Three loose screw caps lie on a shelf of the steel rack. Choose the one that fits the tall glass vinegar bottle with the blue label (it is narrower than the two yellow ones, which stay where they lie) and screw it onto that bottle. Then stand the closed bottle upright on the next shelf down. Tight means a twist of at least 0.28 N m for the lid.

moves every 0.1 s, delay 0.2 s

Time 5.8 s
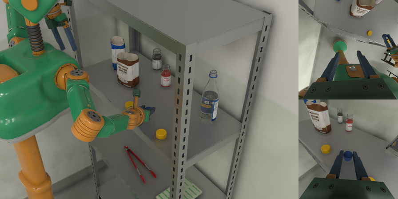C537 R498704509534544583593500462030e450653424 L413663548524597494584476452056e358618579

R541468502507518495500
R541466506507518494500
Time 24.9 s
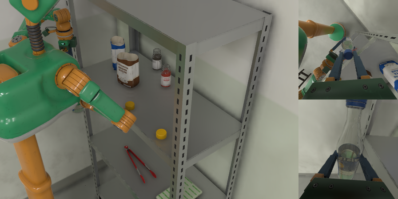C537 R406725563448532579584502554064e470696478 L408692559500600499508501600031e371642593

hold
hold
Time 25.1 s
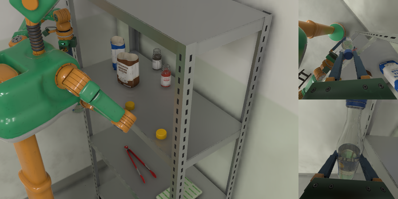C537 R406725563448532579584502555064e470696478 L408692559500600499509501600034e371642593

hold
L499499498
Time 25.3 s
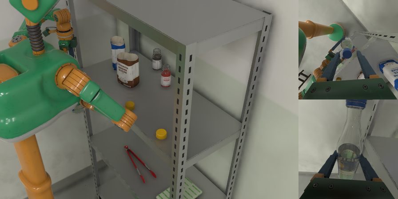C537 R406725563446532578582500557064e471695479 L409692559500600500510500600056e372642593

L499495498
L499491498
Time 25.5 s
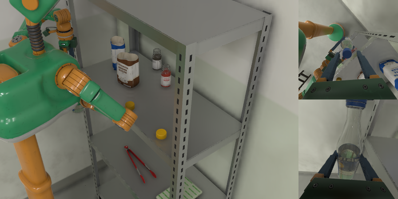C537 R406725563446532578582500557064e471695479 L408692559500600500510500599056e372642593

L499485498
L499481498
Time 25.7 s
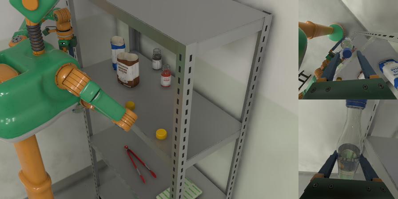C537 R406725563446532578582500557064e471695479 L408690559500600500510500599056e372641592

L500485498
L500492499
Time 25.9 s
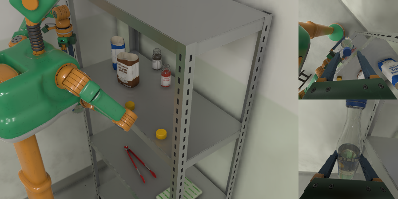C537 R406725563446532578582500557064e471695479 L408686559500600500510500599056e372639592

L500497499
hold
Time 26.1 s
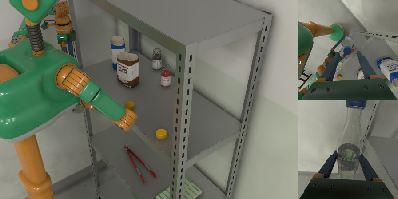C537 R406725563446532578582500557064e471695479 L408684560500600500510500599056e372638592

hold
hold
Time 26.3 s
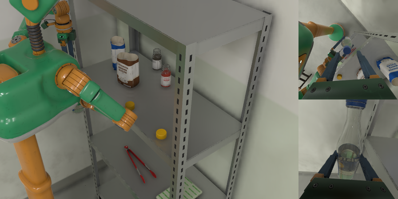C537 R406725563446532578582500557064e471695479 L409684560500600500510500599056e372638592

hold
L500499497
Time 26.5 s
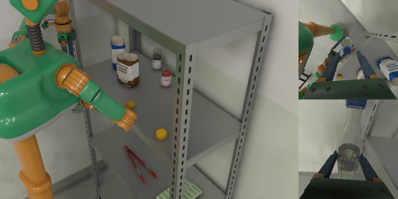C537 R406725563446532578582500557064e471695479 L409684560500600500510500599056e372638592

L500499496
hold
